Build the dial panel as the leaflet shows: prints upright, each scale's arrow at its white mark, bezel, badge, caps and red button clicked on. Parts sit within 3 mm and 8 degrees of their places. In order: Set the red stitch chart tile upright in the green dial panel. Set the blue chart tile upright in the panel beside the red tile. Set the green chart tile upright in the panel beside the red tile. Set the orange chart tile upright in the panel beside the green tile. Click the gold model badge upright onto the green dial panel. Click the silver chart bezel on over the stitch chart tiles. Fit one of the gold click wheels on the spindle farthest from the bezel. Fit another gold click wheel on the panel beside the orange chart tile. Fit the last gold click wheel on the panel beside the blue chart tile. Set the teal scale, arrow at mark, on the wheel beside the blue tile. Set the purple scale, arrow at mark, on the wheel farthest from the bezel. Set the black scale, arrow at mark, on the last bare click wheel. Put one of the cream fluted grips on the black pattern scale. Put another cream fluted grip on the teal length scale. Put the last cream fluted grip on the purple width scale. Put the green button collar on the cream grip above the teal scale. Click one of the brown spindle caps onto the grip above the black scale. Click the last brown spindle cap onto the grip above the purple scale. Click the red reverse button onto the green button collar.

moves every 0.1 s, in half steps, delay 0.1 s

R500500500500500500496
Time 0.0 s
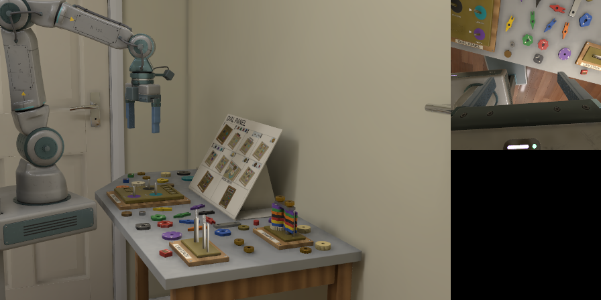C510 R442559669500600500567500426110e357478669

R503508490
R507520473500500500489
R515542448
R523562425500498500484
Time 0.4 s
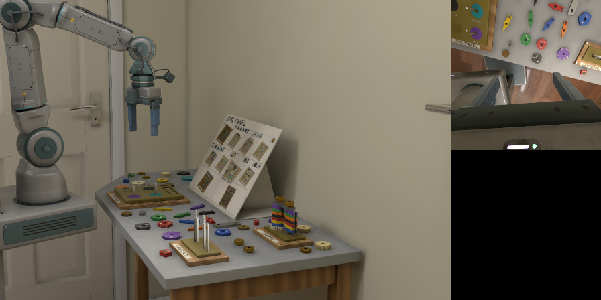C510 R444563664500600500567500426095e360478670

R527578409
R531582403500498500481
R530580401500498500500
R530580401498496500483
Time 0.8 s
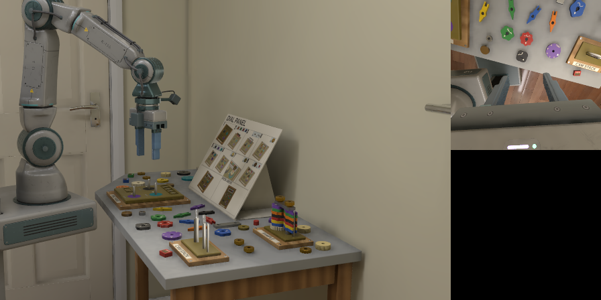C510 R450578646500600501568501427060e380478679

R530580401498496498500
R530582401498496498500
R530582401
R531582403500496500500
